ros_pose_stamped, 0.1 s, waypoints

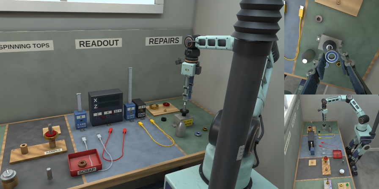R 551 -225 172, 0 0 -100, 55 -83 0, 34. Base. Camera -348 456 621, 84 -39 -38, -41 -91 3
pose: {position: {x: 0.5513, y: -0.2254, z: 0.1715}, orientation: {x: 0.958, y: 0.288, z: -0.002, w: 0.001}}
gripper: {position: 0.0336}
base: {forward: 0.0000, left: 0.0000, turn_left: 0.000}

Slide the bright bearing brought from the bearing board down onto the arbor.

pose: {position: {x: 0.5532, y: -0.2177, z: 0.1675}, orientation: {x: 0.955, y: 0.297, z: 0.000, w: -0.002}}
gripper: {position: 0.0233}
base: {forward: -0.0001, left: -0.0006, turn_left: 0.000}
